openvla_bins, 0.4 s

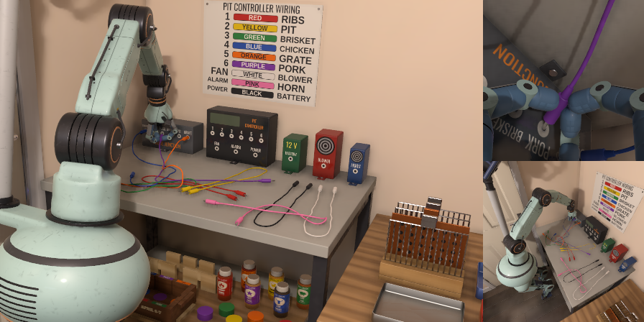R -287 -75 1819, -3 82 58, -100 -4 0, 8, tips 0 -13 133, 10 8 131, -3 9 131. Base. Camera 529, 4 -95 -30

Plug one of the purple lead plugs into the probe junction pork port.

124 125 127 140 129 128 0 128 128 128 128 128 128 128 128 128 128 128 128
